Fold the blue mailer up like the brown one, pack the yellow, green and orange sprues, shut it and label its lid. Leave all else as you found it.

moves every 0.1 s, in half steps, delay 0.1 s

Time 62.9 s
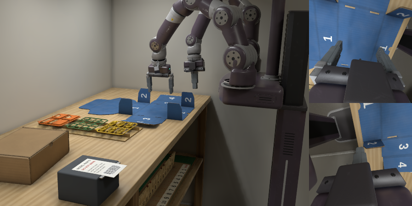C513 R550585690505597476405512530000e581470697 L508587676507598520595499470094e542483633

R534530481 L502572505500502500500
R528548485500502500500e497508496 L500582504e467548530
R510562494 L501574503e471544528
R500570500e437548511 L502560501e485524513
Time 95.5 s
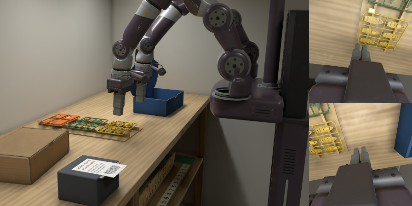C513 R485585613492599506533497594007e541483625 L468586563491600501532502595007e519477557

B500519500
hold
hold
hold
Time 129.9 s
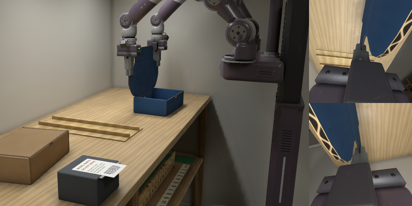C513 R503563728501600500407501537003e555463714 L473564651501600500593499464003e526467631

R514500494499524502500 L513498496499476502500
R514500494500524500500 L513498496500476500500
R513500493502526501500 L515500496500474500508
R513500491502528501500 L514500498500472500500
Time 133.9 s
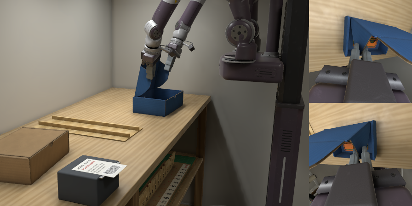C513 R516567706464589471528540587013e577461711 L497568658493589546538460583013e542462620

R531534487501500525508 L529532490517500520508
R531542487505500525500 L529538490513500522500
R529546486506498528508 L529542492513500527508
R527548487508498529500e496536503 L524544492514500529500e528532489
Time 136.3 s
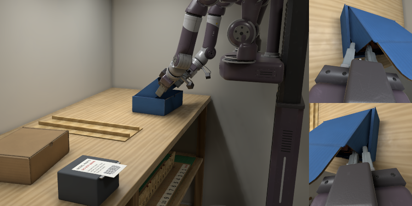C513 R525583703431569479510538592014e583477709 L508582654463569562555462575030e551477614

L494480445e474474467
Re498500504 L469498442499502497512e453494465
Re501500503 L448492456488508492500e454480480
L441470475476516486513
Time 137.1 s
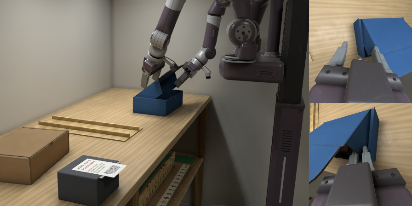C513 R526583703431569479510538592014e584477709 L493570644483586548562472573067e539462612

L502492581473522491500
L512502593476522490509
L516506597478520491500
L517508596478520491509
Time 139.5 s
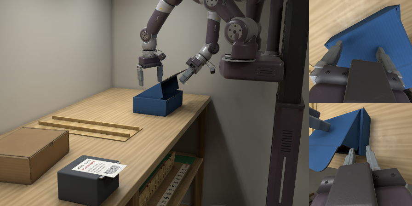C513 R534579712438575477513539591028e582469718 L495580684505599510585491551094e530473649

R528472489496500462497 L470534516497518505500
R529468483497500461500 L467530517500516504500
R526468484497500461497 L469528513505512503500
R523468485497500461500 L478524509517506497500
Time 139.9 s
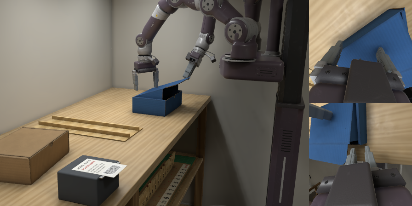C513 R539574710460588475523536590022e579457716 L489586687505599509591492541094e526482652

R524468483495500462497 L488522505529500492500
R523468480495500462500 L496520498532490489500
R522470482495500464497 L498518495528482489500
R517482488498500477500e494486490 L503514490514474489500
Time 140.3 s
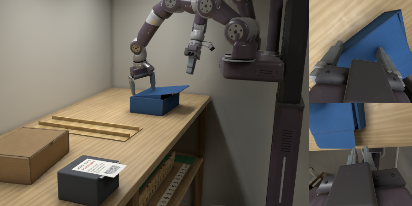C513 R544568706485595471532532589016e572447715 L487590688512595529587476542094e521486646

R509492496500500491497 L504508488503470490500
R505498498 L504504491498478495500
R503498499500500500497
hold
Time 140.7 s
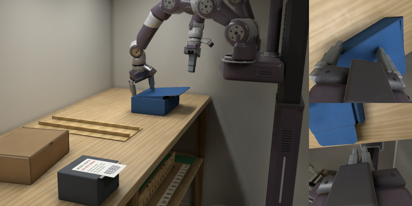C513 R545567706489595471534531589010e573447714 L487591686512594532579471554094e521486644

R501498498500500500497
hold
R500502491500500500495 L502502496498498499500
R488518461500498500500 L496504494494490499500
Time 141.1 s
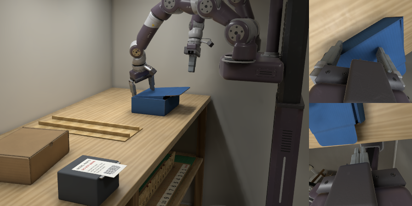C513 R545567706489595471534531589000e573447714 L487591686512594532579471554094e521486644

R475534425500496500500 L493506492490480497500
R469542406502496501500 L489508490489474499500
R468542402502496501500 L490508488489476499500
R468538402499496502500 L493504492491484500500
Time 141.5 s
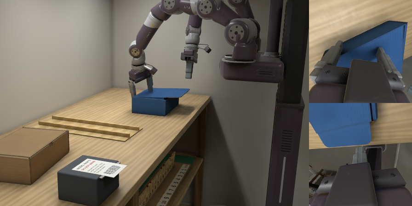C513 R539575688490595472532530590000e563454703 L485592685510596528570474566094e521487645

R468534402499496502500
R468532402
R469532406
R477546430
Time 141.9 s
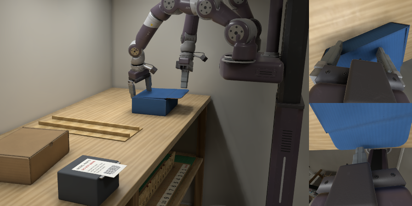C513 R533583668491595472530530591000e557462688 L485592684509596526568475569094e521487645

R486560457
R496572480
R501574494
R505572498
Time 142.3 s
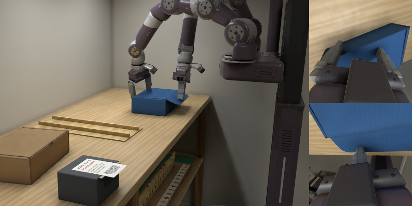C513 R530596662490595471530531590000e553474683 L485592684509596526568475569094e521487645

R504566500
R499544502 L503500499505498498500
R491518504 L504498502511500496500
R484486505 L506494501521502495500
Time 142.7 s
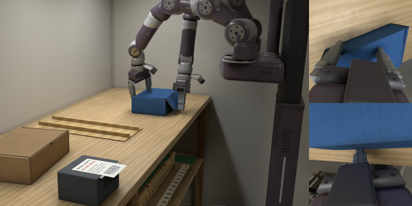C513 R530605662491595471530531590000e551483683 L485592684510595529568473568094e520487645

R482470505 L512490504526506493500
R483456503 L514488503530508493500
R485452504 L515486505530510495500
R486452506 L513486504530510495500
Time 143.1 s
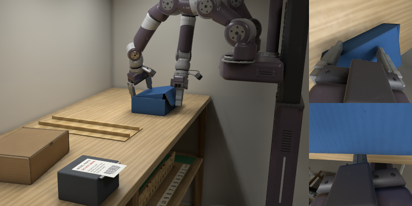C513 R527598663491595471530531590000e550477684 L486590685515587547571458557094e518488639

R485456508500500504500 L511484505528508494500
R485460513501500512500 L509486504522506495500e483506485
R484464514501500516500 L507490504517504497500
R484472514500500518500
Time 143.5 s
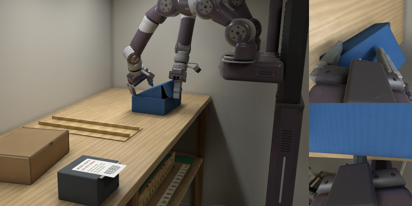C513 R524590665485595471528532590000e554470687 L487588686520578559573448545094e516489636

R479482514500500518500
R479490514501500516500
R479494514500500513500 L504500497497500501500
R486496511500500509500
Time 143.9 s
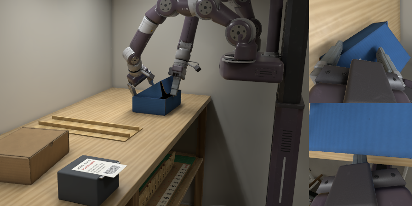C513 R521588668475592471524535591000e559471689 L487588686520578560572447545094e516489635

L504504500497500501500
hold
hold
R496496507502504501500 L504508497488502505500
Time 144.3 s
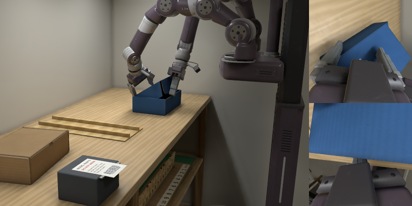C513 R520588668474592471524535591000e560471690 L487588686520578560572447545094e516489636

R494498513502506501500 L504516496478502509500
R496498512 L506520496475502510500
R499498506499502502500 L506522496478502509500
R501496503 L504518497483500507500
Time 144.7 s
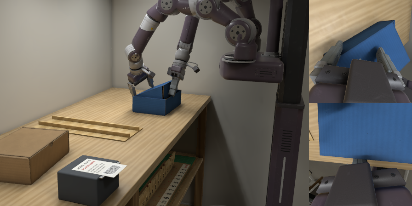C513 R520589670473592472526535590000e560471690 L487590686516586548575457551094e517487639

R502496501 L504516497487500504500
R500496500
hold
R496496500
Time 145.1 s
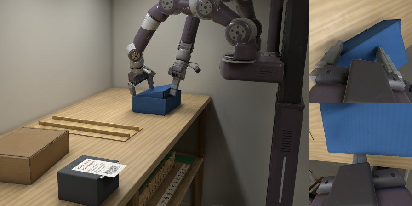C513 R520589670473592472526535590000e560472690 L487591686515588544575461553094e518487640

hold
R498492499
R509482496500502496500
R519470494500502491500 L505510498496500503500
R511456501499500488500 L505508498495500502500
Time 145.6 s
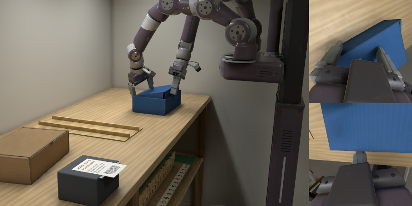C513 R522586669476593472528534590000e560468690 L487592685515589544575461553094e518488641

R497448510500500487500
R477462520498502486500 L503502499495498502500
R464484527498502486500 L503500499
R466510528499500488500
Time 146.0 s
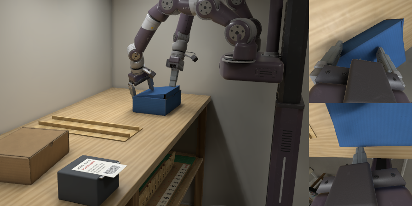C513 R519579672486595471532532589000e553461692 L487592685514590542575463554094e518487641

R473526522499500493500
R486536511
R496538503501500498500 L502498501
R502534501 L496484503501500503500
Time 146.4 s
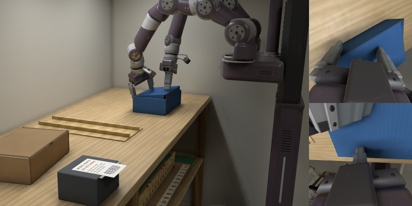C513 R515586675490595471533531589000e547468694 L487592685514590541575463555094e518487641

R502526501 L489462504502500501500
R502516501 L485436504503500499500
L488424505
L494446504
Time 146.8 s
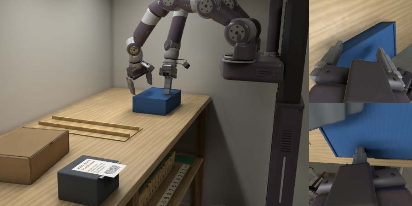C513 R515590675490595471533531589000e546471694 L484581686514589543575462554094e520481640

hold
hold
hold
R502466510 L517494470492482494480
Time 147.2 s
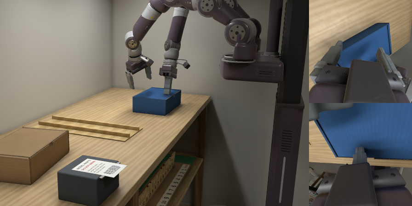C513 R515590675490595471533531589000e546471694 L484579686514589543575462554094e521479640

R499436524499500502500 L533488438483462489461
R497438552 L543482423479454488500
R497462579 L543484423480454486474
R493474595 L540486424480454486500
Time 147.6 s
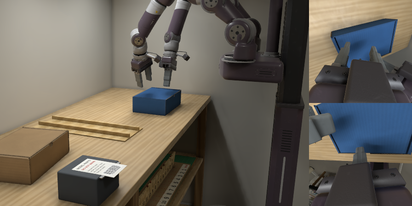C513 R514579685489595471532531589000e551463701 L491576672511593535553464577035e525469634

R489478599 L536490428480456486500
R489478599 L525492454487472491500
R494478593 L512496481494488495500
R497486559
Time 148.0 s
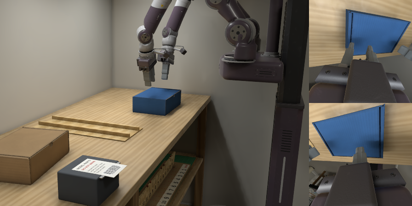C513 R512575706489595471532531589000e553461714 L496575663510595529532469589035e528464631

R499494524
R501498503
hold
L504498497
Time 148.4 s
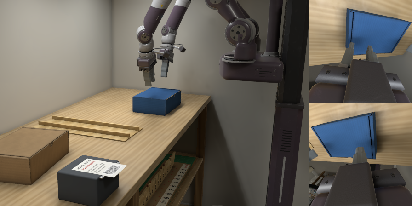C513 R511574709490595471532531589000e554461715 L496575663511595529532469589035e528464631

hold
hold
R502500501
hold
hold
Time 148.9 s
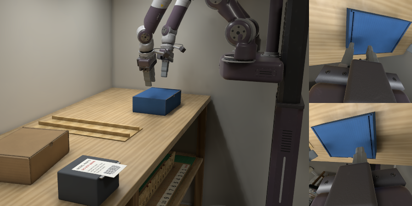C513 R512574709490595471532530590000e554461716 L496575663511595529532469589035e528464631

R503498499
hold
B500503500
B500513500
B501528500
B501542499
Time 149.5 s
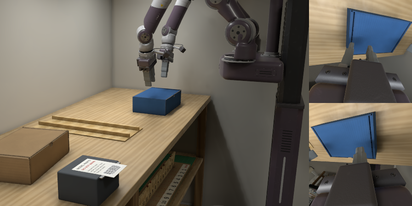C513 R511574707489595471532531589000e552461711 L495575661511595528532470590035e526464626

B501553499
B501560499
B501563500
B501562500
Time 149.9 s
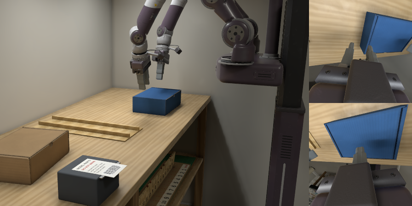C513 R504574684490595472533530590000e545461688 L488575638511595529532469589035e519464603

B501557500
B502548499
B501536499
B501523500
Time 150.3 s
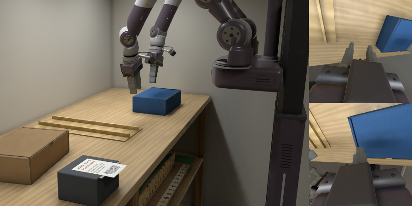C513 R496574663490595472533530590000e538461669 L480575617511595529533469589035e512464584

hold
hold
hold
hold
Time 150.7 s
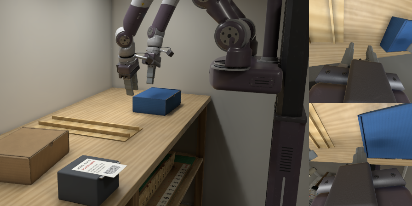C513 R495574660489595471533531589000e537461667 L479575614511595529533469589035e512464582

R501498494500500500500
hold
hold
hold
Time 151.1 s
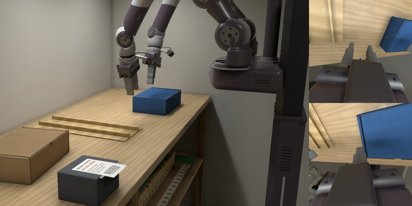C513 R495574660490595471533531589000e537461667 L479575614511595529533469589035e511464582

hold
L498500495499498502500
L487504478496492503500
L468512448490482506500
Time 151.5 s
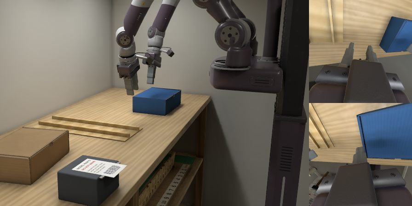C513 R495574660489595471533531589000e537461667 L479575613510595529532470590035e511464581

L446520415485472513500
L427526381482460518500
L415528348479450523500
Re496502498 L409526319477440529500e484522425
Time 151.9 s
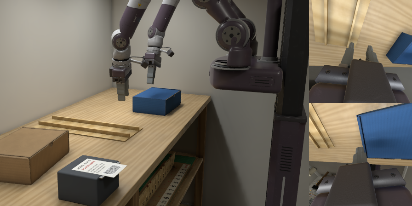C513 R495574660489595471533531589000e537461667 L466580594496598519512481597035e507467572

L412522291478432536500e487524413
L421514273483428543500e494524401
Re501504498 L438506261491428549500e502526389
Re498502499 L457498258500428554500e515530380
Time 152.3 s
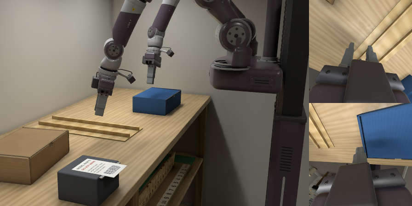C513 R495574660490595471533531589000e538462667 L449584551467594498468491594035e505472552

Re496500500 L483488257509430558500e530532372
Re496502500 L510482273522436560500e547534369
Re496502500 L530472300531444563500e563536377
L543464327540454563500e570536381
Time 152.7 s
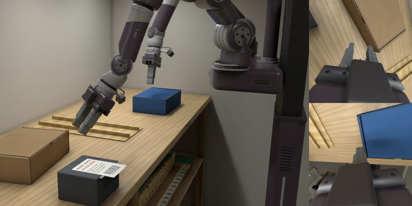C513 R495574660490595471533531589000e537461667 L446582503437576485437462568035e514478526

L548454345546468565500e575540381
L552446359547484563500e578548384
L561444372544500555500
L577452391539512544500
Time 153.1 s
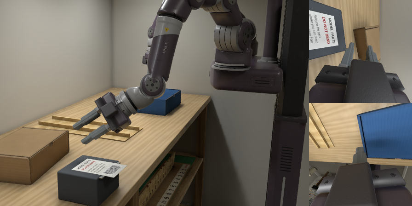C513 R495574660490595471533531589000e537462667 L456573472412547491453420538035e530487502

L593464412533518532500
L606480434530522521500
Re498500499 L614494456527522513500e577552440
L612504473524520505500
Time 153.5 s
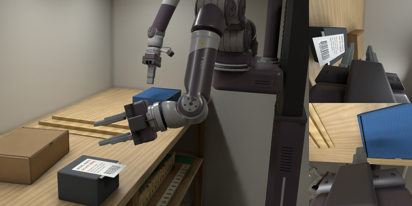C513 R495574660490595471533531589000e537462667 L476567455405528512475406522035e547498487

L604508485522516500500
L589508493520514496500
L568508498515510496500
L542506501510506498500
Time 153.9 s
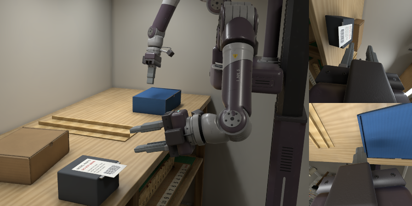C513 R495574660490595471533531589000e537462667 L496569452407526527476403510035e558505483

L520502501
L506498501501502498500
hold
hold
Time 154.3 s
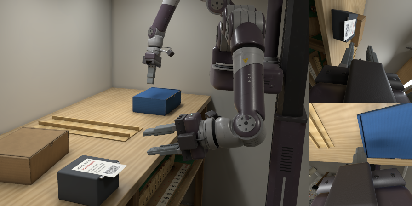C513 R495574660490595471533531589000e537461667 L500570452408526530475403508035e559506482

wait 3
L501496503
hold
hold
R516498539 L488520505
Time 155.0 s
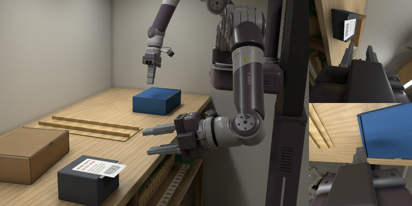C513 R495574660490595471533531589000e537461667 L499570452408526530475403508035e559506482

R528498579 L473542509
R534500597 L465552512499502502500
R536500598500498500500 L466550510
R536500598 L466552510500502500500
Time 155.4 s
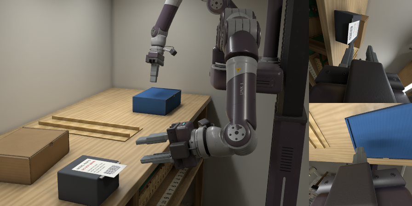C513 R500574675489595471533531589000e541462678 L494578453408526531476403508035e555516482

R536500598 L467548508500500500493
R537500597 L467536508
R536502598500500500500 L468524511498500499493
R536502598500498500500 L467514513
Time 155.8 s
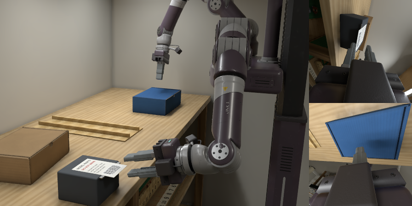C513 R508574695489595471532531590000e546464690 L486588455409525531476403508024e550524484

R532500592 L471508513500500500476
R522500560 L483504507
R511500523 L494502504
L495504502
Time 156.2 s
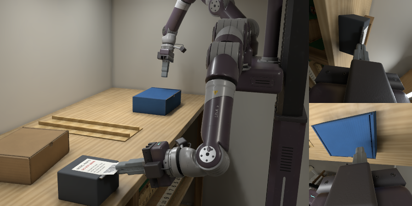C513 R513574710489595470531531590000e550467696 L482589456409525532476403509000e548526484

hold
hold
hold
hold
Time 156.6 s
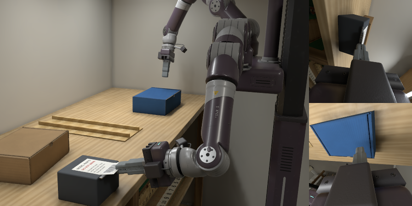C513 R513574710489595471531531590000e550467696 L482589456409525532477403509000e548526484

L496504503
L505496498
L519484494
L532468489
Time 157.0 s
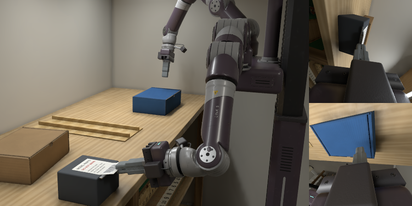C513 R513574710490595471531531590000e550467696 L483588456409525532476403509000e549524484

L545452486
L552438486
L555428487
L547432508500504500500
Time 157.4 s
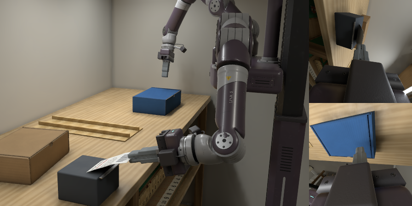C513 R513574710490595471531531590000e550467696 L492578453409526531476403509000e553517483

L536446540498510499500
L522468582496518498500
L510484619496524500500
L505492639496528500500
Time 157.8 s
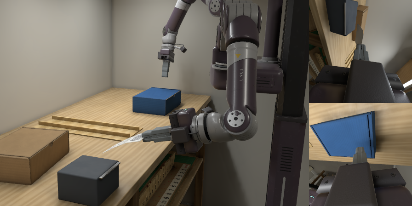C513 R513574710490595471531531590000e550467696 L498569467412528539476404513000e556499485

Re498500499 L503494642495530497500e474442521
L504494645495530497500
L505494643495530497500
L505494643495530497500
